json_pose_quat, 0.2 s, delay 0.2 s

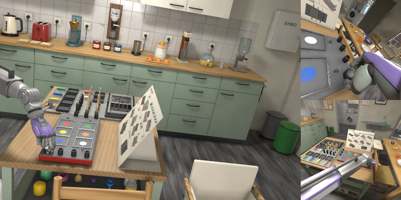R 506 -589 909, 3 -4 -100, 50 -86 5, 27, tips 14 27 122, 24 70 123, 6 68 123, -7 29 64, -17 31 56. Base. Camera 468 -1684 1580, 36 87 -34, 93 -33 17
{"arm": {"position": [0.506, -0.589, 0.909], "rotation": [0.021, 0.965, 0.261, 0.009], "gripper": 0.027, "thumb": [0.014, 0.027, 0.122], "index": [0.024, 0.070, 0.123], "middle": [0.006, 0.068, 0.123], "ring": [-0.007, 0.029, 0.064], "little": [-0.017, 0.031, 0.056]}, "base": [0.000, 0.000, 0.000]}

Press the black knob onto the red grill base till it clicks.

{"arm": {"position": [0.506, -0.588, 0.935], "gripper": 0.043, "thumb": [0.015, 0.016, 0.122], "index": [0.024, 0.078, 0.123], "middle": [0.005, 0.078, 0.123], "ring": [-0.008, 0.029, 0.068], "little": [-0.017, 0.031, 0.059]}}
